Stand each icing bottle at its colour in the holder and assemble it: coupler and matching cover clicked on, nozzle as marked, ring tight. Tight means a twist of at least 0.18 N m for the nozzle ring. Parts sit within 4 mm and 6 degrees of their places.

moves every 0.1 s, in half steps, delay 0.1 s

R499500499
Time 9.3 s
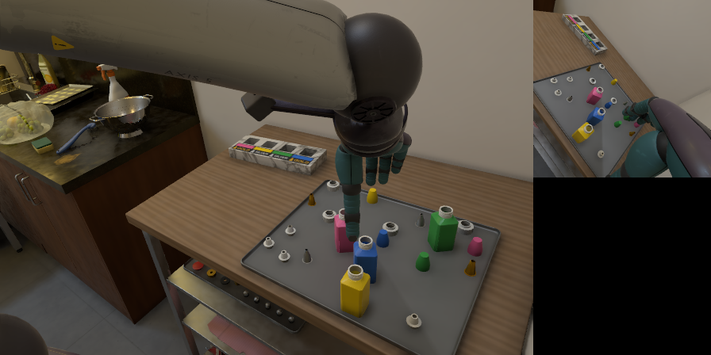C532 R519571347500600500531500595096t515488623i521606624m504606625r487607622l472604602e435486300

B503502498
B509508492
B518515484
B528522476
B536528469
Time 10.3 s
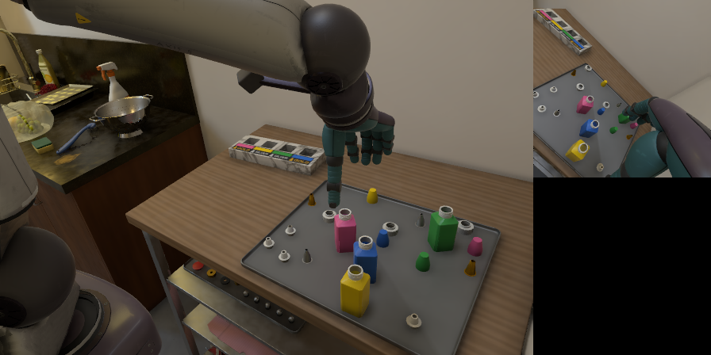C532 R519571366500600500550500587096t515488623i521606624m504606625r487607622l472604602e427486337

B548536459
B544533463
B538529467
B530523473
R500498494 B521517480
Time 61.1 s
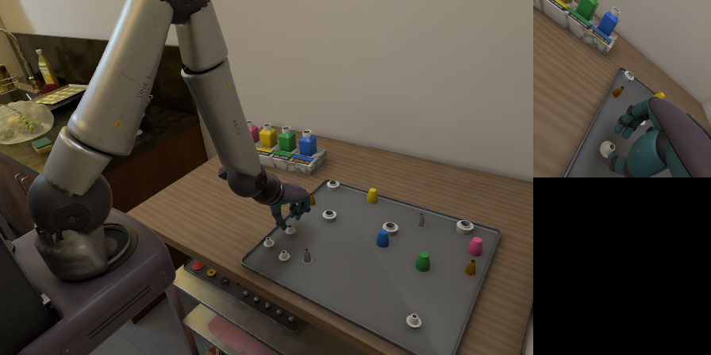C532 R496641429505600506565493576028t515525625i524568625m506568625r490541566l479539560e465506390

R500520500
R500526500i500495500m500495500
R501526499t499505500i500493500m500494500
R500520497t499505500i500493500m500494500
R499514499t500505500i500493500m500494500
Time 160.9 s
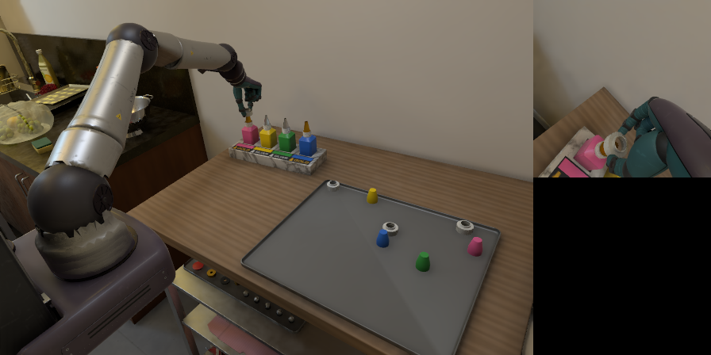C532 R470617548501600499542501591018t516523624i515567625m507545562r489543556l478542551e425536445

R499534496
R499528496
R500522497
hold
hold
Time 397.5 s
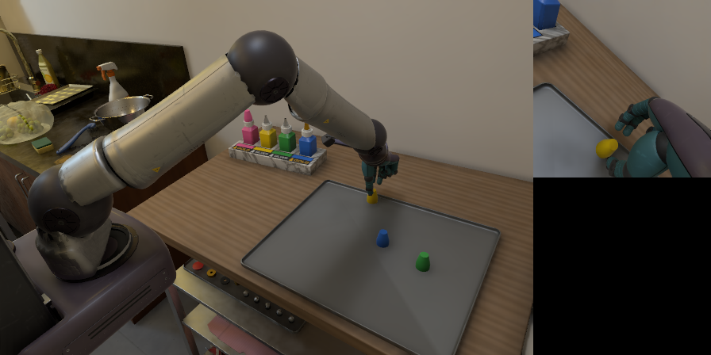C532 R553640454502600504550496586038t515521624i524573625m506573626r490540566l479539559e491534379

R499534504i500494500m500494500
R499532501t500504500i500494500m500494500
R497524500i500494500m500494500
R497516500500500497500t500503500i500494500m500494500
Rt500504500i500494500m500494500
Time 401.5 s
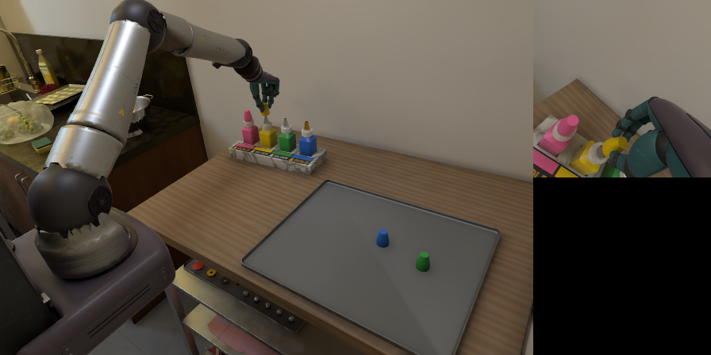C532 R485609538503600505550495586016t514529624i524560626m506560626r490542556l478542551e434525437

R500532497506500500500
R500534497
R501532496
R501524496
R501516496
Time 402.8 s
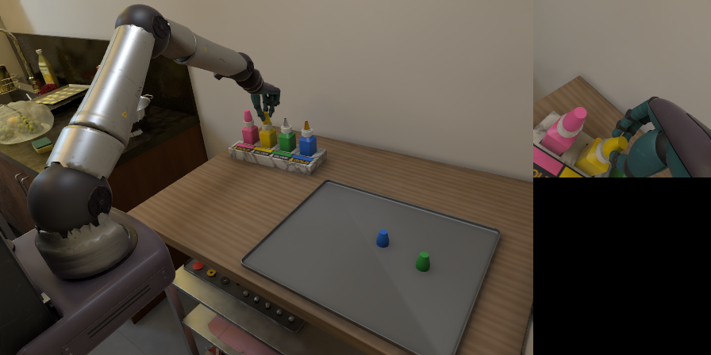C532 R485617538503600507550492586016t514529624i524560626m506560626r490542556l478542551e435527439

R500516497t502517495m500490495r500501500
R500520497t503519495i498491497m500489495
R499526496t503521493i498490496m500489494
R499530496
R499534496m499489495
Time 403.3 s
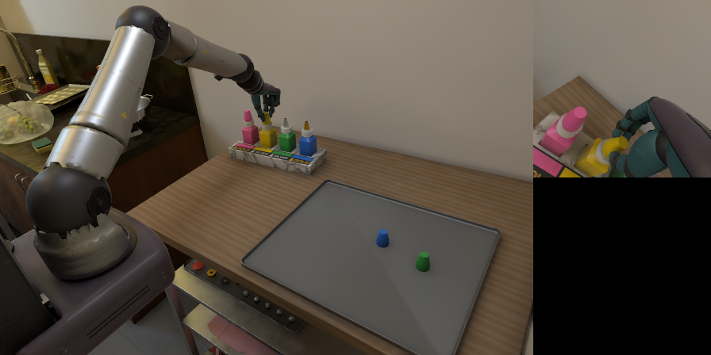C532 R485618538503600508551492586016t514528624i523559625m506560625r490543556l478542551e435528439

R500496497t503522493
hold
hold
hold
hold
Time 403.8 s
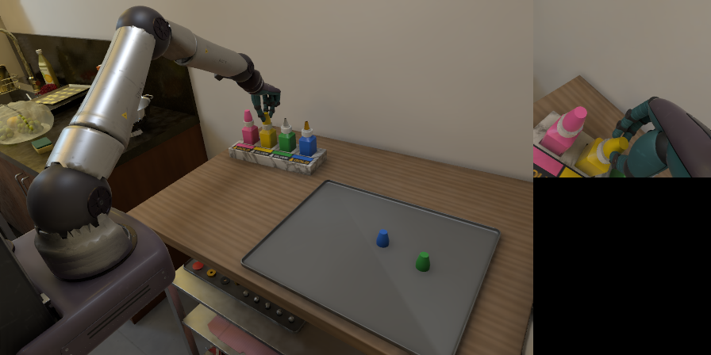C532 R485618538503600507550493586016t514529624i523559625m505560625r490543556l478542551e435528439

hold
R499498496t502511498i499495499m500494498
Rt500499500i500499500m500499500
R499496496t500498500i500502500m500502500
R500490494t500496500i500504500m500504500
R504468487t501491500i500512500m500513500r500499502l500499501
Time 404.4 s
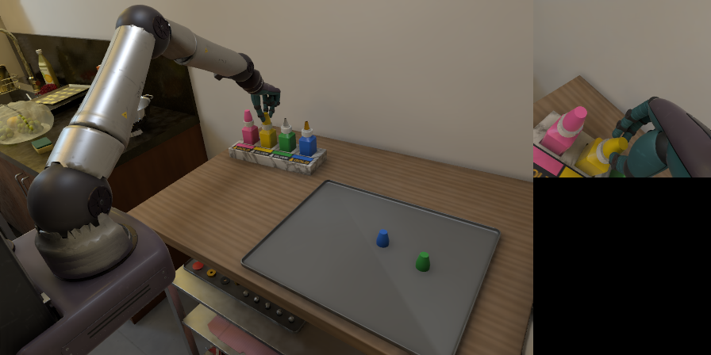C532 R485617538503600507550493586020t514526624i523561625m505561626r490543556l478542551e435527439

R512444473t501492500i500512500m500512500r500500504l501497503
R532448442500502500500t501497500i500508500m501508500r500499504l500499504
R551468407500504500500r500497504l500499503
R563496383500506500500r500497504l500501504
R569512372499508501500r500498504l501499504
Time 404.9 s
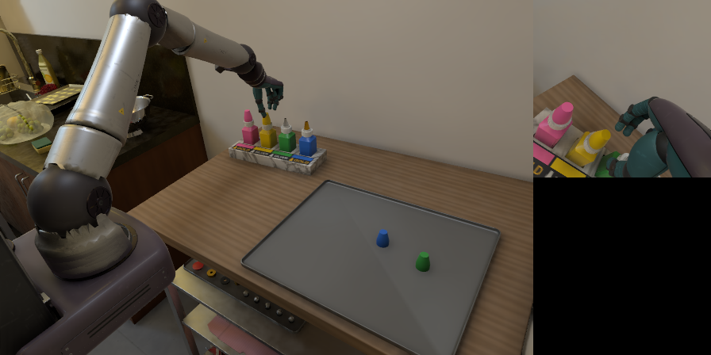C532 R490610528503600507552492585037t515520624i523572625m506573626r490540561l478540555e438517430

R569522369499508501500r500500502l501499504
R569524369499508501500r500500502
R570526368499508501500
R570526368500508500500r500501502
R570528368500508500500
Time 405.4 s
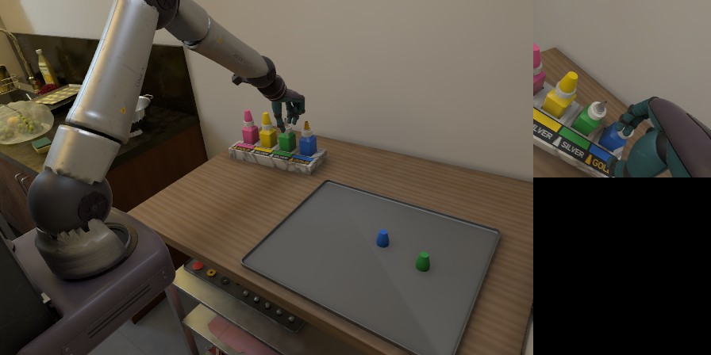C532 R504615502503600506556493582037t515521624i523572625m506573626r490539565l479539559e450510416

R570526368500508500500
R570528368499508501500
R570526368499510501500
R570526368499510501500
R569526369499508501500
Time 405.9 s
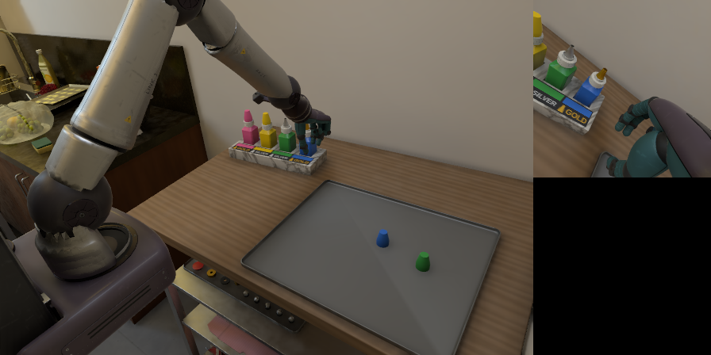C532 R519621476503600505561494579037t515521624i523572625m506573626r490540566l479539559e464509398

R569528369500508500500
R569528369500508500500
R569528369500508500500
R570526370500508500500
R570526370499510501500
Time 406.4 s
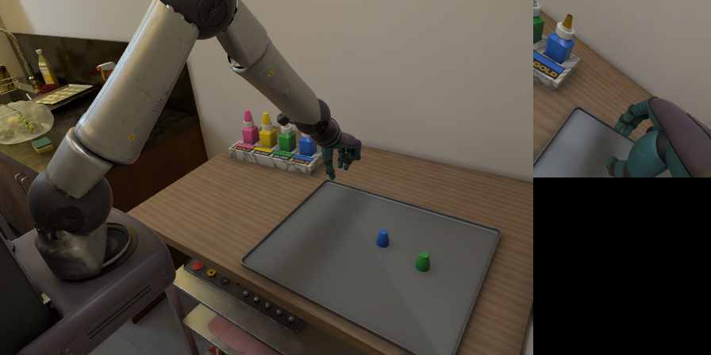C532 R533626450503600505566494575037t515521624i523572625m506573626r490540566l479539559e476512377

R569528369499510501500
R569526369499508499500
R569528369499508499500
R569528369500508500500
R569528369500510500500
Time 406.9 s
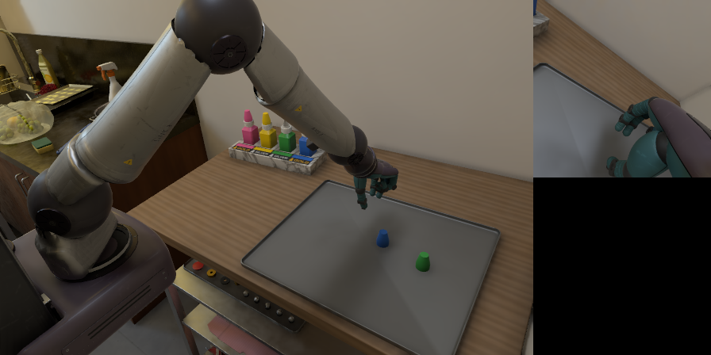C532 R547632424503600504570495571037t515521624i523572625m506573626r490540566l479539559e483520357

R569526369500510500500
R568526370500508500500
R561524383
R551520402
R533512434
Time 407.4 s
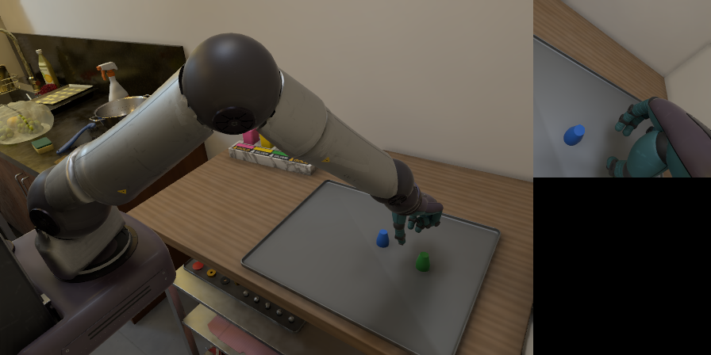C532 R561638398503600503574496567037t515521624i523572625m506573626r490540566l479539559e485530339

hold
hold
R499498496
hold
hold
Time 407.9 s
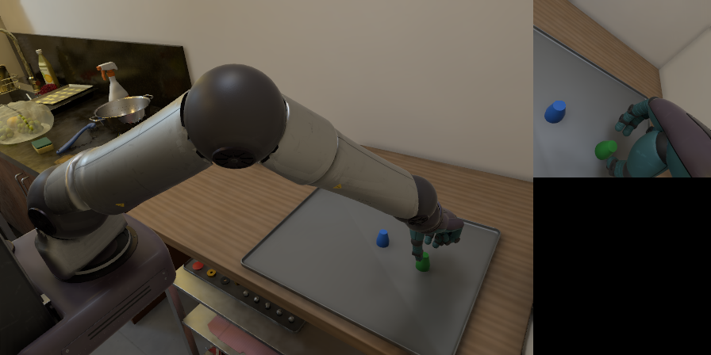C532 R564639392503600503574495567037t515521624i523572625m506573626r490540566l479539559e485533336

hold
hold
R496498501
R494498503
hold
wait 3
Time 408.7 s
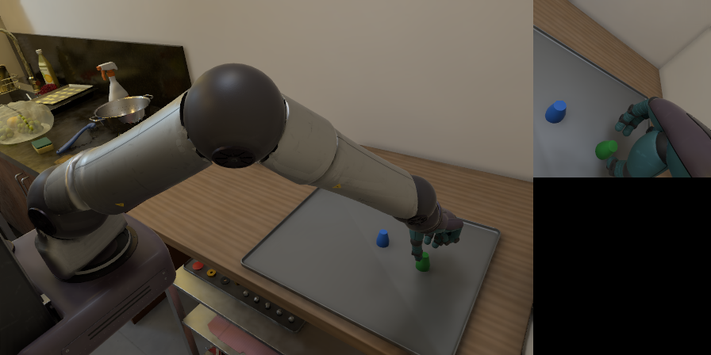C532 R564639393503600503574495567037t515521624i523572625m506573626r490540566l479539559e485533336

R499512501t500504500i500495500m500494500
R500526503499502499500
R500534503t500504501i500495500m500494500
R499534501t500504501i500495500m500494500
R497526500500500500500t500504500i500495500m500494500
R497516500t500506500i500494500m500494500
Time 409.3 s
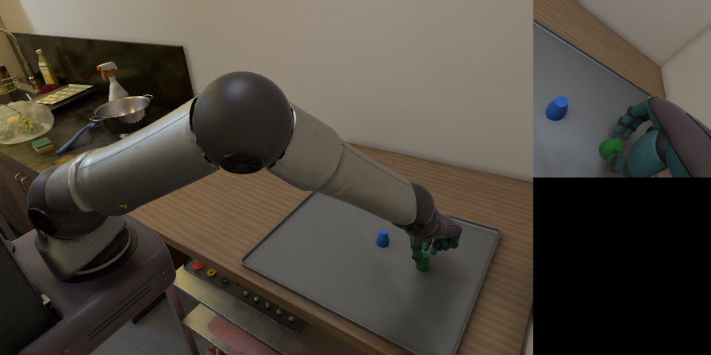C532 R564644393503600503574496567024t515526625i523565626m506565626r490540566l479539559e487536336

R497508500t500506500i500494500m500494500
Rt500501500i500494500m500499500
Rt500506498i500498499m500497498
Rt501514495i499495497m499493496r500500497l500500498
Rt502522492i498491496m499490495
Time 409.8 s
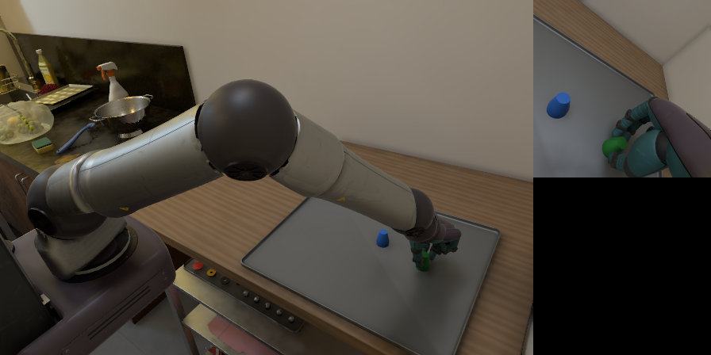C532 R565646393503600503574495567017t515528625i524561626m507561625r490540566l479539559e488537336

Rt503523493i498490497m499490496r500500497l501500497
R497496500t503521493m500489496r500500497
R496476501r500500497l501501497
R493454510i498490496m500489495r500500497
R478434540500498500500t501520493r500500497l500500498
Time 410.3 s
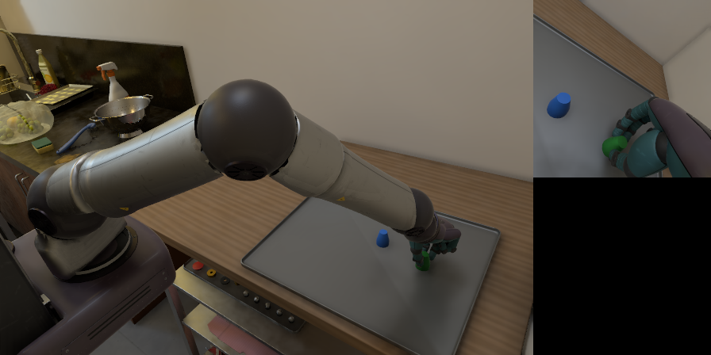C532 R564644393503600503574496567015t516531624i524561626m506560626r490540561l479540555e487535337

R461428574r500500497l500500498
R446438604500496500500
R439450622500494500500
R437460628500494500500r499501498l500501499
R434464631500494500500
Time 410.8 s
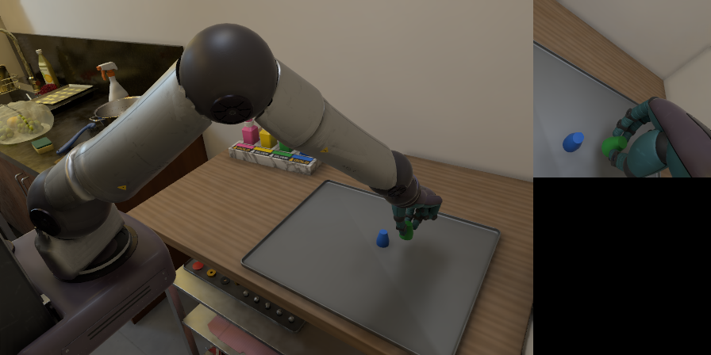C532 R556633410503600503573496569015t516531624i523561625m506560625r491540558l479540553e483522351

R434466631500494500500
R433466632500492500500t500520493r500501499l500501499
R434466631
R434468631500494500500
R435468632500494500500r500502499
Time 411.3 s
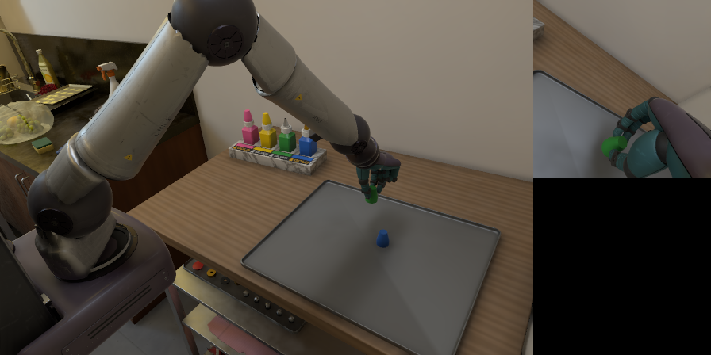C532 R544626437503600503570496572015t516531624i523561625m506560625r490542556l478542551e478513373

R434468634500494500500
R435466632499492499500
R434466631
R434466631501494499500
R434466631501494499500
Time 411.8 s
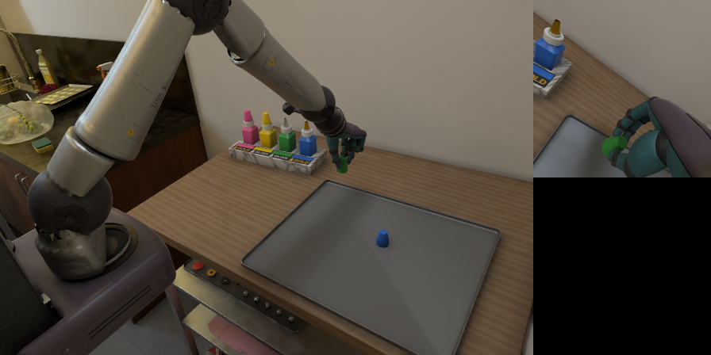C532 R531620464503600503566496575015t516531624i523561625m506560625r490543556l478542551e467509395

R435466632501494499500
R435466632500492500500
R434468631
R434468631500494500500
R434468631501494499500
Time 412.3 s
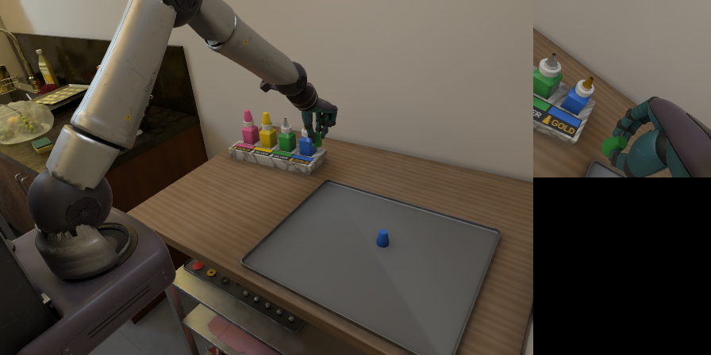C532 R518614491503600503563496578015t515531624i523561625m506560625r490543556l478542551e455511413

R435468632501494499500
R435470630501492499500
R437474628
R444486613500496500500
R452500593
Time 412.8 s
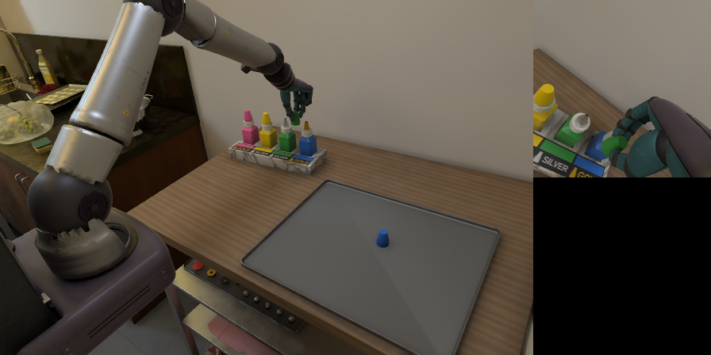C532 R506608517503600504559495580015t515531624i523561625m506560625r490543556l478542551e445518428

R468506558
hold
R494500509
hold
hold
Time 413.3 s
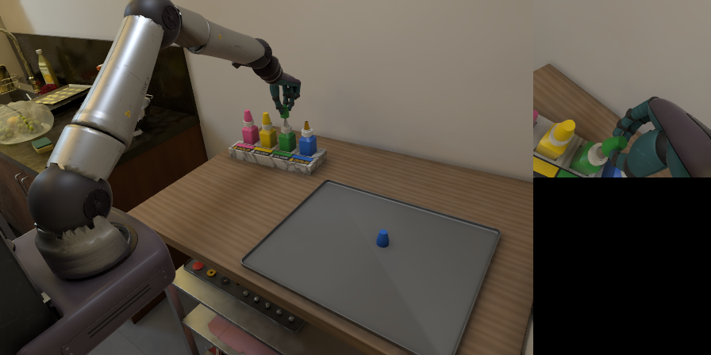C532 R501609528503600503559496581015t515531624i523561625m506560625r490543556l478542551e443522432

Rt499520493i499490497
hold
hold
R501498496
R504498493
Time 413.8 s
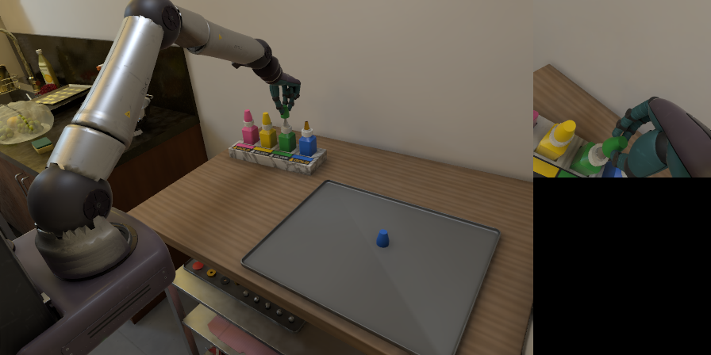C532 R500609528503600503559496581015t513531624i524560625m507561626r490543556l478542551e443522432

hold
Rt503520494m499488495
hold
hold
R497510497503500497500
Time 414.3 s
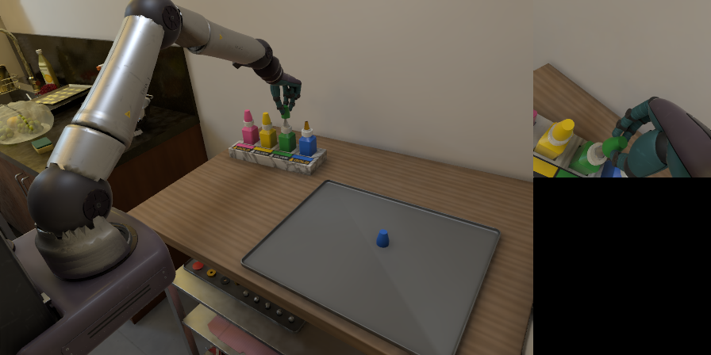C532 R501609527503600503559496581015t514531624i524560625m506561626r490543556l478542551e443522432

R496520496504500496500
R494530494506500494500
R497534494
R499532496
R500524497
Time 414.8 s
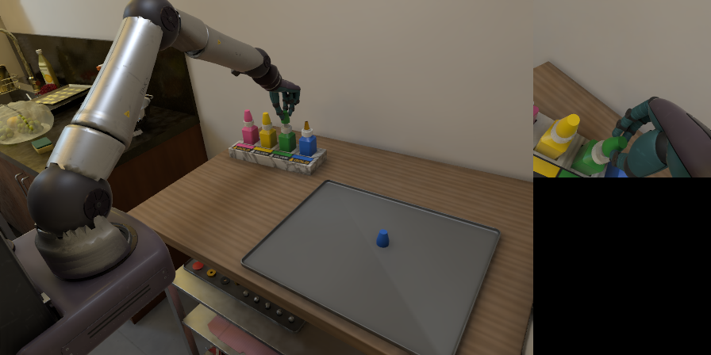C532 R500615527505600506559492580015t514531624i524560625m506560626r490543556l478542551e442523434

R500514497
hold
hold
R500500497
hold
hold
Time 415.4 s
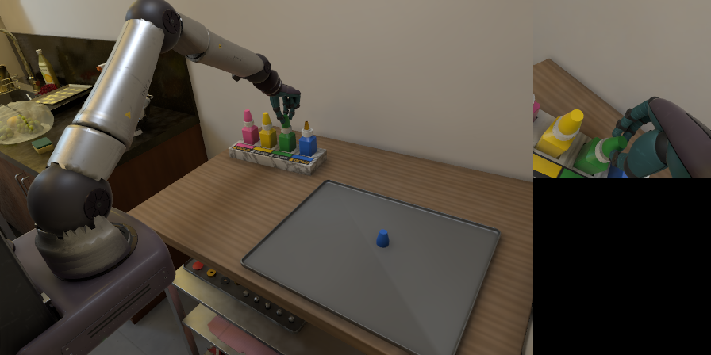C532 R500617527506600506559492580015t514531624i524560625m506560626r490543556l478542551e442524434

hold
R500504497
R500508497
R500512497
R500518497
R500522497
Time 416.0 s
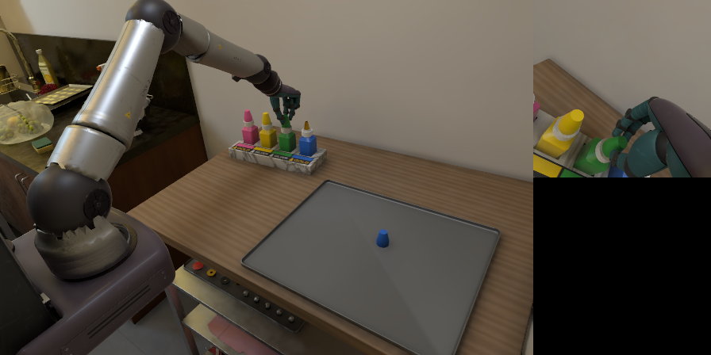C532 R500617527506600507559491580015t514531624i524560625m506560626r490543556l478542551e442525434

R500526497
R499530496
R501500499500500500500t503521492m500490495
R500498497
hold
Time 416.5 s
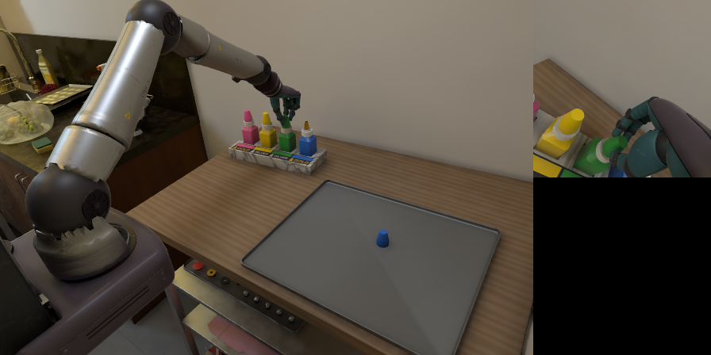C532 R501617527506600507559491580015t514530624i524560625m506560625r490543556l478542551e442525435

hold
hold
hold
R499498496499500501500t502517495i498492497m499490496
Rt501507498i499496499m500496498
R499496496t500499500i500501500m500501500
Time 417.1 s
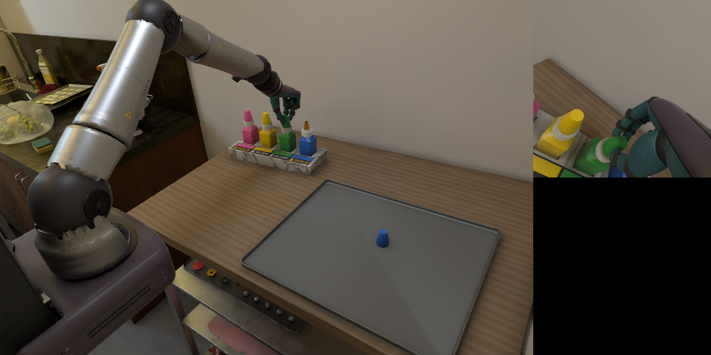C532 R500617527506600506559492580015t514530624i524560625m506561625r490543556l478542551e442525434

R500490494t500497500i500503500m500503500
R504468487t500496500i500505500m500505500
R510446476t500490500i500512500m500512500r500498504l500499503
R525452440t501493500i500510500m500510500
R540474408m500506500r500498507l501498506
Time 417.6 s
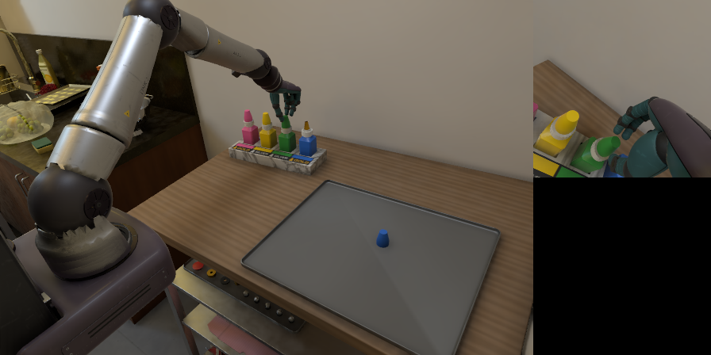C532 R502611524506600506559492580035t514521624i524571625m506572625r490542559l478541553e443520431

R551502382r500500504
R555520372499502501500r500500504l500500503
R553528368r500500502l500500502
R553532368r500500502l500500502
R553534368r500500502
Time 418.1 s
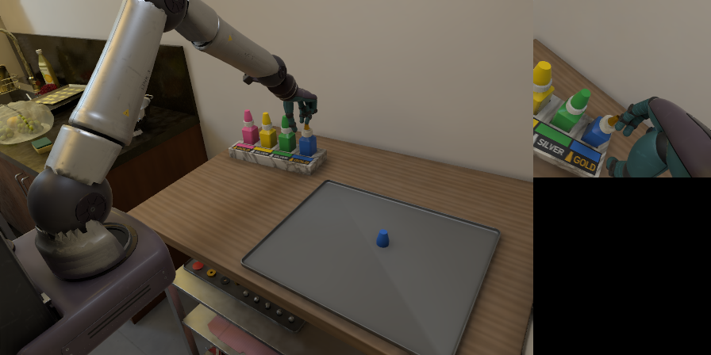C532 R512615499505600505560493580038t515520624i524573625m506573625r490541564l478540558e453512416

R553534368499502501500
R553536368r500499501
R553534368
R553534368
R553534368500502503500
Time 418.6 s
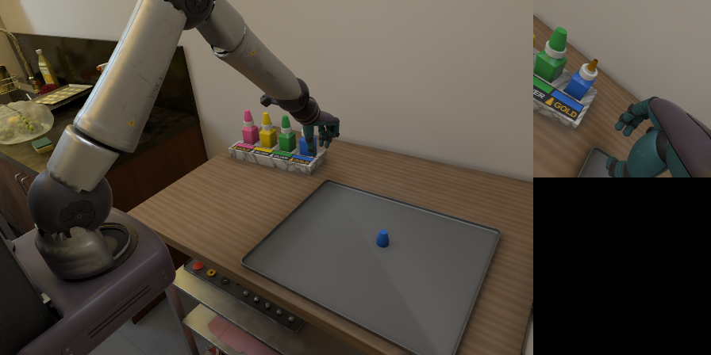C532 R523622473505600504560493579038t515520624i524573625m506573625r490540566l478540559e467510397

R555536369
R555534369
R555536369499502501500
R555534369
R552536369499502501500
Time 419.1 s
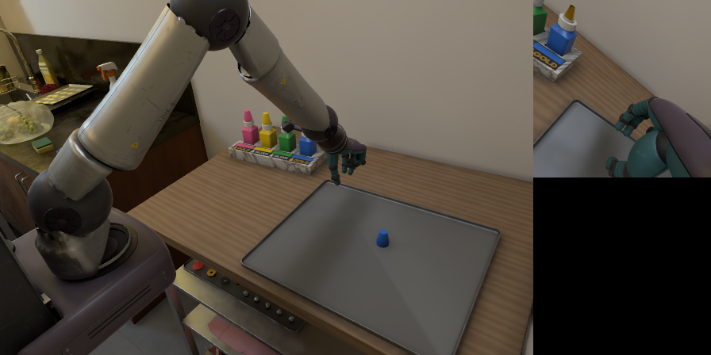C532 R535629447504600504561495579038t515520624i524573625m506573625r490540566l478540559e479515374

R552534369
R552534369
R553534371
R546532383500502500500
R540526402
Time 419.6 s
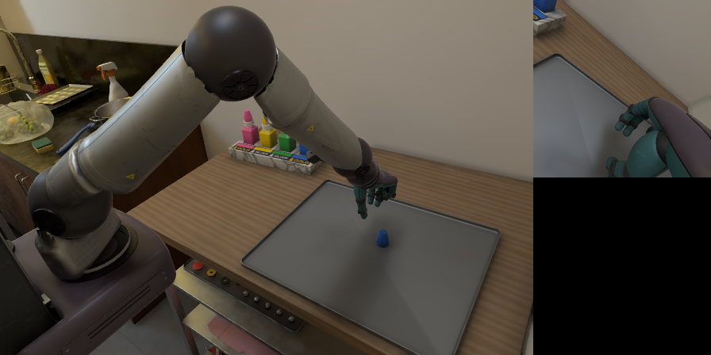C532 R545637421503600503562495578038t515520624i524573625m506573625r490540566l478540559e485525350

R525516435
hold
R503502486
hold
hold
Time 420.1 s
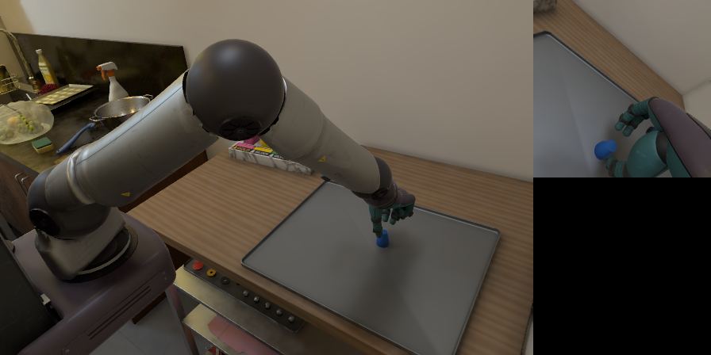C532 R549639413503600503563495578038t515520624i524573625m506573625r490540566l478540559e485529343

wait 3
R494498503
hold
R494498503
hold
hold
